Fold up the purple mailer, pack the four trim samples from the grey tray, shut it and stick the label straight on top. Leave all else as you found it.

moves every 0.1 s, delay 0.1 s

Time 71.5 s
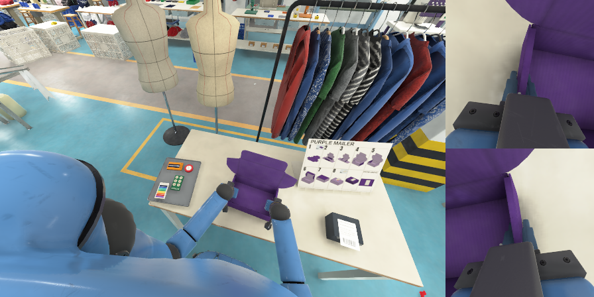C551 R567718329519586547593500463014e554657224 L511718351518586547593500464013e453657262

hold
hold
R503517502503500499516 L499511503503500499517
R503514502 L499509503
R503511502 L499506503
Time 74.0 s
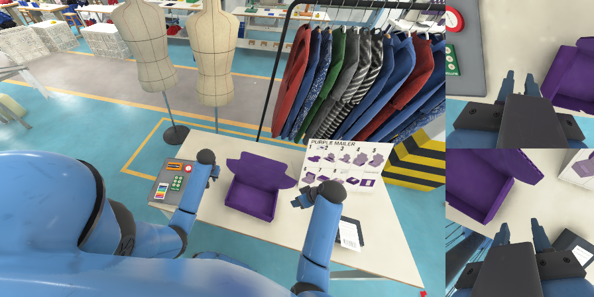C551 R585681318492597523588496547044e560655238 L480695355503599510597499477024e456655275

R514493516503478500500 L468508509495496502500
R513494518503478500500 L470513509495497502500
R512494519503478500500 L473518508496497502500
R513494519503478501500 L477522508498498501500
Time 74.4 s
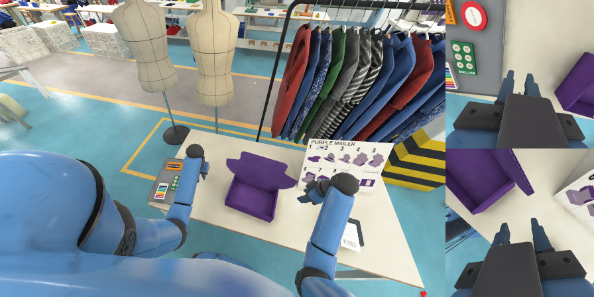C551 R591678325484596522567494574044e566652248 L466700359501600502599500483024e454654280

R513494519504479501500 L480525508499499501500
R512494517504481501500 L485525507
R510495514503484500500 L489521505
R506497508501490500500 L494512502
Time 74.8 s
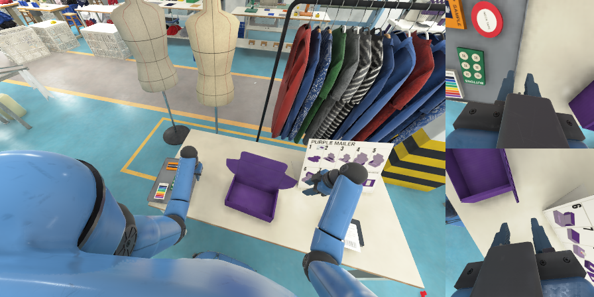C551 R597675333476595521542490590044e573648257 L458711362500600500599500485024e453654282

hold
hold
hold
R500500500
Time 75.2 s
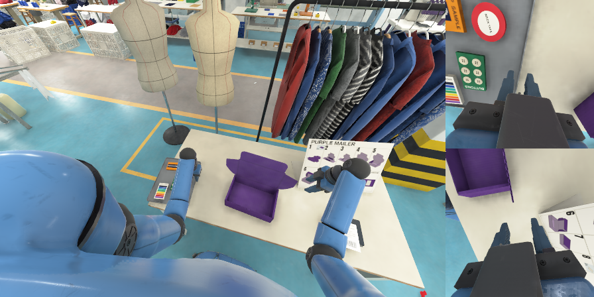C551 R597675334475595520536490593044e574647258 L457712362500600500599501485024e453654282

hold
L500500499
L499499498
hold
